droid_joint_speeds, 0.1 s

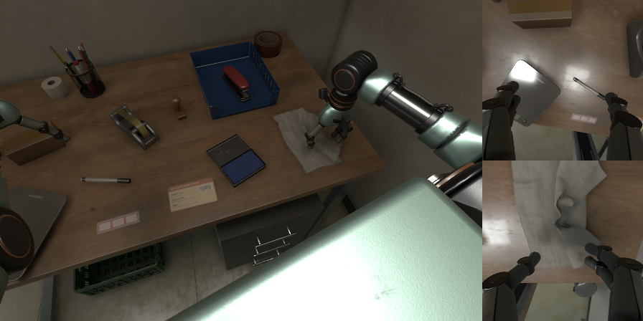R joints -4 60 108 60 -95 112, 402 -457 61, -1 0 -100, -13 -99 0, 68, tips 0 -43 146, 12 42 147, -12 42 147. L joints 56 0 58 0 -114 90, 657 237 160, 0 0 -100, 0 -100 0, 126, tips 0 75 145, 12 -74 147, -12 -74 147. Torso joints 779. Camera 117 -35 647, 48 -26 -84, -47 -88 0

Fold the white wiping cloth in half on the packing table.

[-0.03, 0.08, -0.06, 0.07, 0.08, -0.48, 0.60, 0.000, 0.061, 0.000, 0.000, -0.061, 0.000, 0.000, -0.061, 0.000, 0.00, 0.00, -0.01, 0.00, 0.00, 0.00, 0.00, 0.000, 0.000, 0.000, 0.000, 0.000, 0.000, 0.000, 0.000, 0.000, 0.000]
